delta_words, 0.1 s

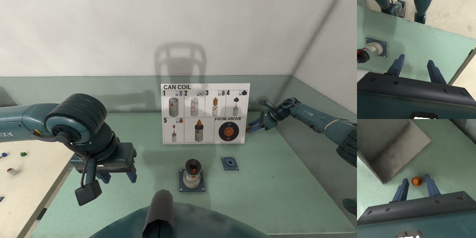R 400 512 504, -45 86 24, 48 1 88, 42. L -154 342 152, 0 100 0, -100 0 -2, 60. Base. Camera 1344, 0 67 75, 100 0 0

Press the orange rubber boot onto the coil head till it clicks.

R left 1 down 10 away 1 tipaway 1 close 3 L right 0
